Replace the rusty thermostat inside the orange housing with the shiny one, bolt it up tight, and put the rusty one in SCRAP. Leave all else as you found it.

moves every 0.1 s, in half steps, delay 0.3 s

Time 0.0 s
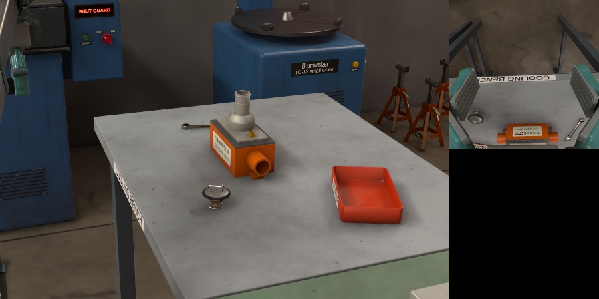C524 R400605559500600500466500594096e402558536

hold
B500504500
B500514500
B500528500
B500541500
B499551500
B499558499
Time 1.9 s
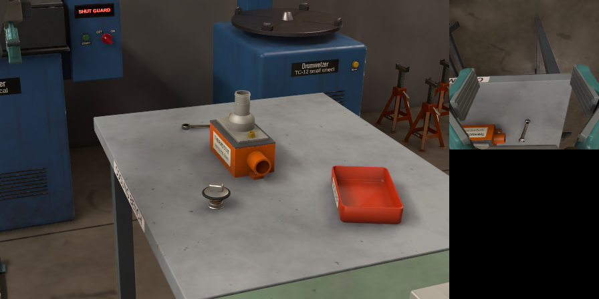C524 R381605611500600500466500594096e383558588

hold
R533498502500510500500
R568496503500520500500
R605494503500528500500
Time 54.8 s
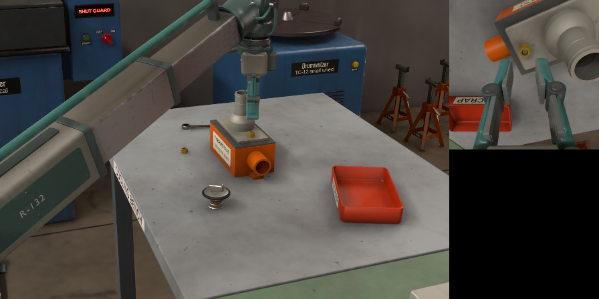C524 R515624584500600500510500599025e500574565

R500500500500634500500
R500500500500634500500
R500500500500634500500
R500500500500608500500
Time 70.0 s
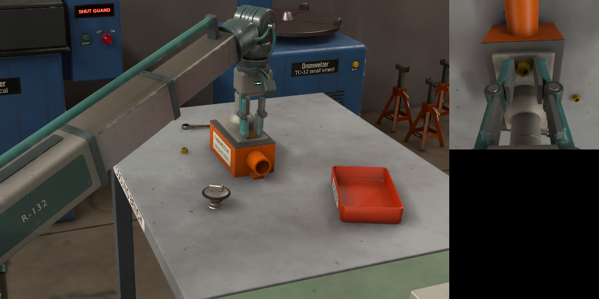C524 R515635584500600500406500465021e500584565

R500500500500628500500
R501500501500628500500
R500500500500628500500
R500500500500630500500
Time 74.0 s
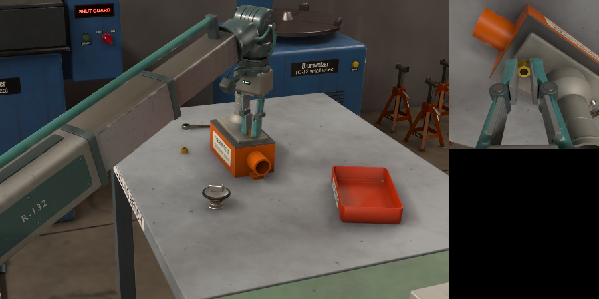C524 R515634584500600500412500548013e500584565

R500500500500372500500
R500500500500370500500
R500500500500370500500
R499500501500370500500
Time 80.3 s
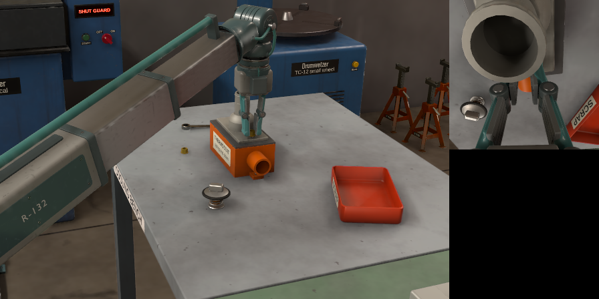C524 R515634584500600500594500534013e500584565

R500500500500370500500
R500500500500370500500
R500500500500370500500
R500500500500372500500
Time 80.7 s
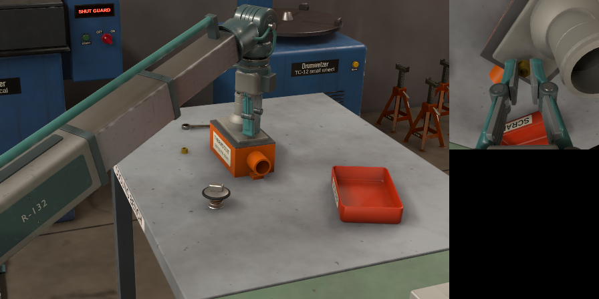C524 R515634584500600500542500591013e500584565

R500500500500372500500
R500500500500372500500
R500500500500370500500
R500500500500370500500
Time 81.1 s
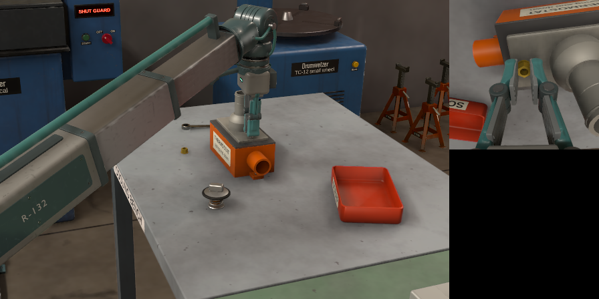C524 R515634584500600500464500593013e500584565

R499500501500370500500
R499500501500372500500
R499500501500372500500
R499500501500370500500
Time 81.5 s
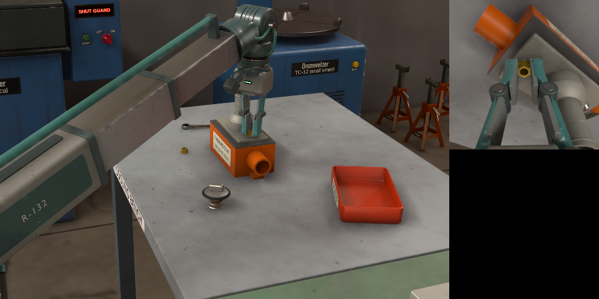C524 R515634584500600500408500538013e500584565

R499500501500370500500
R499500501500370500500
R499500501500370500500
R499500501501370501500
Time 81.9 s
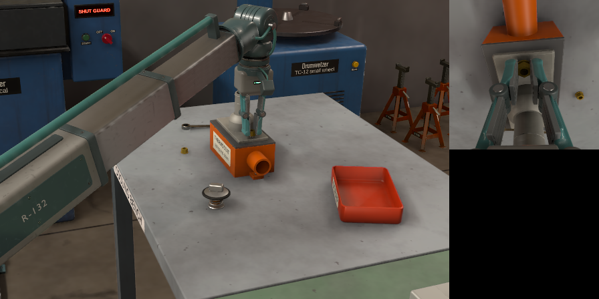C524 R515634584500600500405500470013e500584565

R499500501501372501500
R499500501501372501500
R499500501500372500500
R499500501500378500500
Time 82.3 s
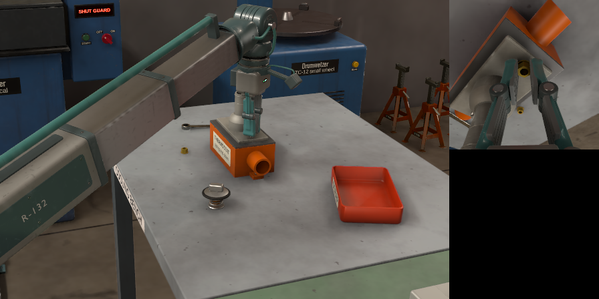C524 R515634584500600499466500406013e500584565

R499500501500414500500
hold
hold
hold
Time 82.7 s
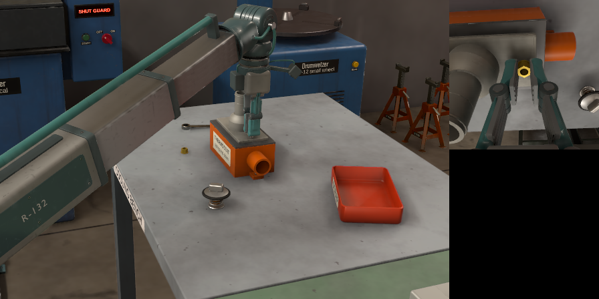C524 R515634584500600500542500409013e500584565

hold
R500500500500500500510
R500500500500500500508
hold
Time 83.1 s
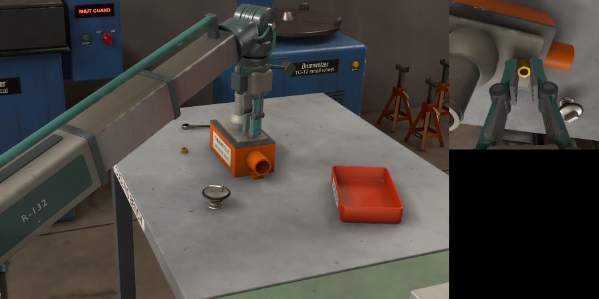C524 R515634584501600500559500419013e500584565

R500500500
R500500500500524500500
R500500500500568500500
R500500500500604500500
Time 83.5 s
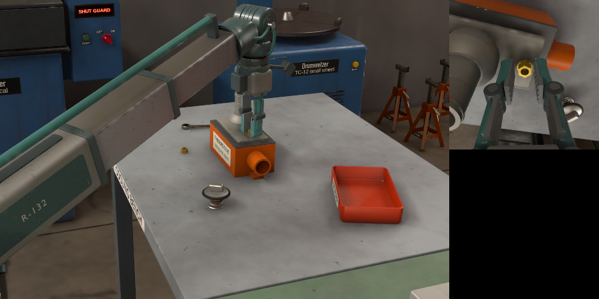C524 R515634584501600500559500419021e500584565

R500500500501624501500
R500500500500628500500
R500500500500630500500
R500500500500628500500
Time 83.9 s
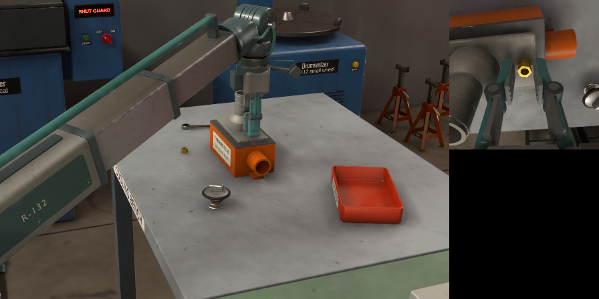C524 R515634584500600500519500402021e500584565

R500500500500628500500
R500500500500628500500
R500500500500630500500
R500500500500630500500
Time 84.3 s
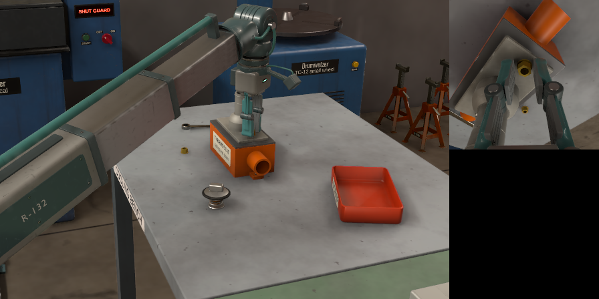C524 R515634584500600500443500418021e500584565

R500500500500630500500
R500500500500628500500
R500500500500628500500
R500500500500628500500
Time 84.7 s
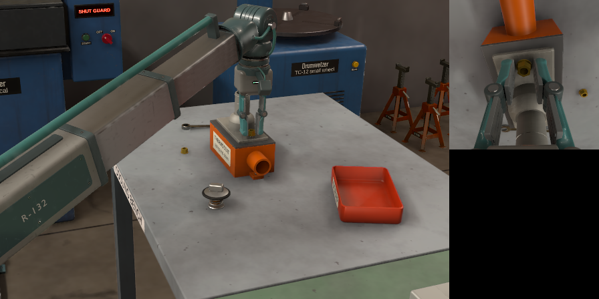C524 R515634584500600500401500485021e500584565

R500500500500630500500
R500500500500630500500
R500500500500630500500
R500500500500628500500
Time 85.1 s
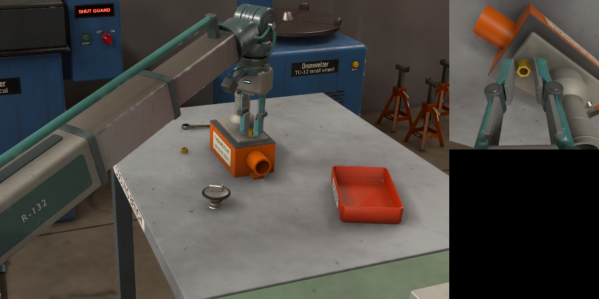C524 R515634584500600500420500560021e500584565

R500500500500628500500
R500500500500630500500
R500500500500630500500
R500500500500630500500
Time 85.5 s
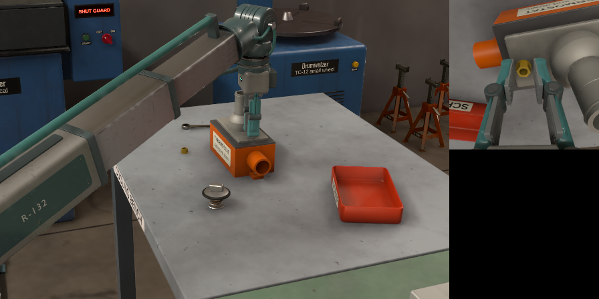C524 R515634584500600500488500599021e500583565

R500500500500628500500
R500500500500628500500
R500500500500628500500
R500500500500606500500
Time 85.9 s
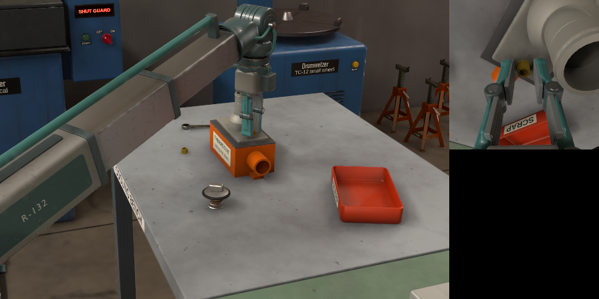C524 R515634584500600500564500577021e500583565

R500500500500562500500
hold
R500500500501506499500
hold
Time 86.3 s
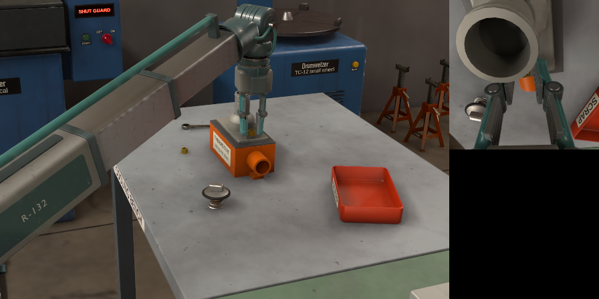C524 R515634584500600500599500516021e500583565

hold
hold
R500500500500500500479
hold
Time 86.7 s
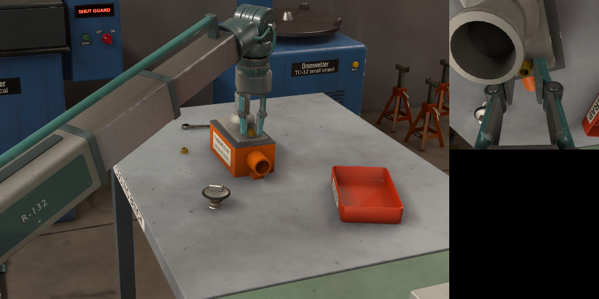C524 R515634584500600500600500510021e500584565

hold
hold
hold
hold
R500500500500476500500
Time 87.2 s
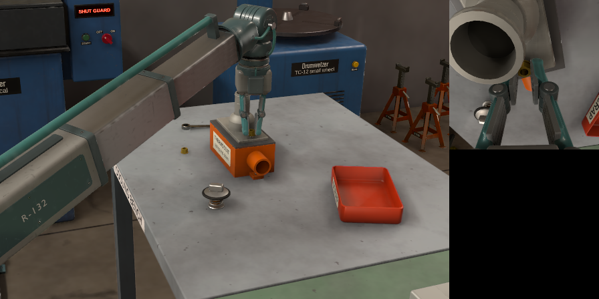C524 R515634584500600500600500510013e500583565

R500500500500432500500
R500500500500394500500
R500500500500376500500
R500500500500372500500
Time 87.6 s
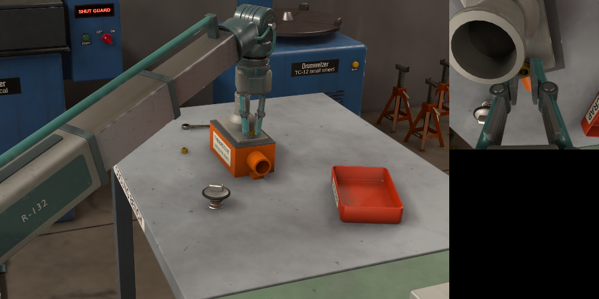C524 R515634584500600500599500513013e500583565

R500500500500372500500
R500500500500372500500
R500500500499372499500
R500500500499370499500
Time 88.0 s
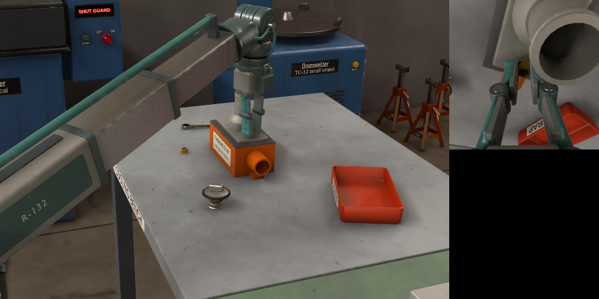C524 R515634584500600501567500574013e500583565

R500500500500370500500
R500500500500370500500
R501500501500372500500
R501500501500372500500
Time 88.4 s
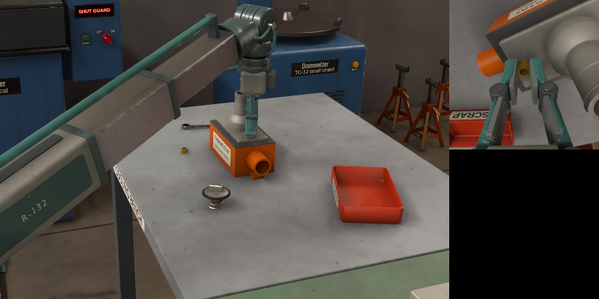C524 R515634584500600500503500600013e500583565

R501500501500372500500
R501500501500370500500
R500500503500370500500
R499500501500370500500
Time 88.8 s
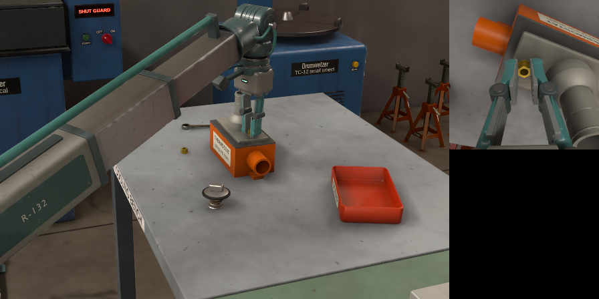C524 R515634584500600500423500564013e500583565

R499500501501372499500
R500500500501372499500
R500500500500370500500
R500500500500370500500
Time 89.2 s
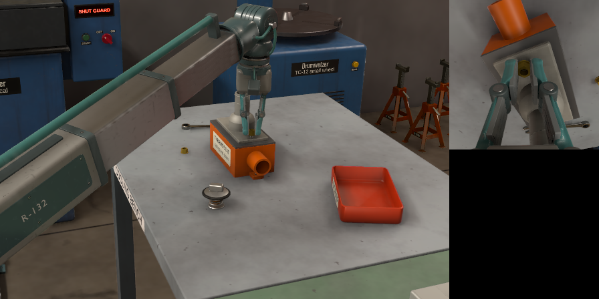C524 R515634584500600499401500489013e501583565

R499500501500370500500
R499500501500372500500
R499500501500372500500
R500500500500372500500
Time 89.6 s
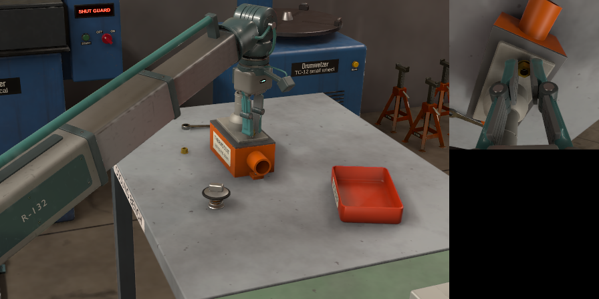C524 R515634584500600500439500421013e500583565

R500498500500370500500
R500498500500394500500
R500500500500438500500
hold
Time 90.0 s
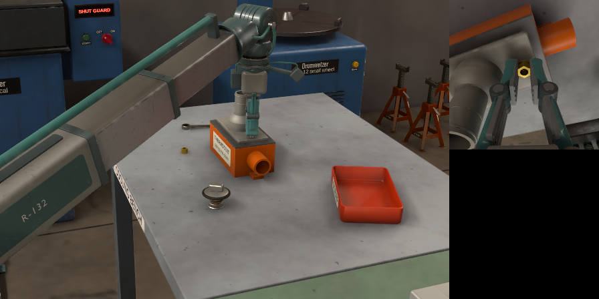C524 R515634584500600500515500401013e500583565

hold
hold
R500500500500500500510
R500500500499500501508
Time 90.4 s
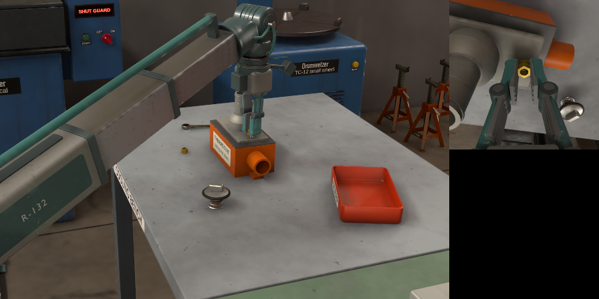C524 R515634584500600500558500419013e500583565

hold
R500500500500500500500
R500500500500508500500
R499500499500544500500
